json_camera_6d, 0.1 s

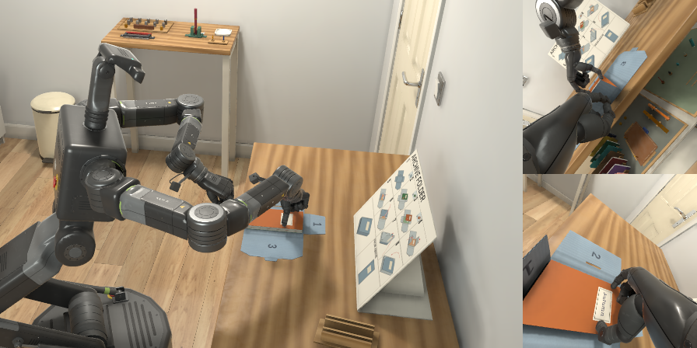R 83 132 1823, -4 85 53, 33 -49 81, 43, tips 15 8 119, 15 87 120, 7 43 75, -10 40 66, -21 39 60. L -112 117 1857, 21 77 60, -93 -4 37, 0, tips 33 -78 95, 29 -109 122, 5 -40 64, -10 -38 59, -22 -38 55. Base. Camera 1098, 5 -85 -53
{"right": {"position": [0.083, 0.132, 1.823], "rotation": [-0.942, -0.205, 0.267, 0.335, -0.486, 0.807], "gripper": 0.043, "thumb": [0.015, 0.008, 0.119], "index": [0.015, 0.087, 0.120], "middle": [0.007, 0.043, 0.075], "ring": [-0.010, 0.040, 0.066], "little": [-0.021, 0.039, 0.060]}, "left": {"position": [-0.112, 0.117, 1.857], "rotation": [-0.306, 0.633, -0.711, -0.930, -0.038, 0.367], "gripper": 0.000, "thumb": [0.033, -0.078, 0.095], "index": [0.029, -0.109, 0.122], "middle": [0.005, -0.040, 0.064], "ring": [-0.010, -0.038, 0.059], "little": [-0.022, -0.038, 0.055]}, "base": [0.000, 0.000, 0.000]}

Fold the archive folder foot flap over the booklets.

{"right": {"position": [0.082, 0.138, 1.827], "rotation": [-0.942, -0.208, 0.263, 0.333, -0.485, 0.809], "gripper": 0.042, "thumb": [0.014, 0.009, 0.119], "index": [0.015, 0.087, 0.121], "middle": [0.007, 0.043, 0.075], "ring": [-0.010, 0.040, 0.067], "little": [-0.021, 0.039, 0.060]}, "left": {"position": [-0.102, 0.112, 1.854], "rotation": [-0.306, 0.633, -0.711, -0.929, -0.037, 0.367], "gripper": 0.000, "thumb": [0.033, -0.078, 0.095], "index": [0.029, -0.110, 0.121], "middle": [0.005, -0.040, 0.064], "ring": [-0.010, -0.037, 0.060], "little": [-0.022, -0.037, 0.055]}, "base": [0.000, 0.000, 0.000]}
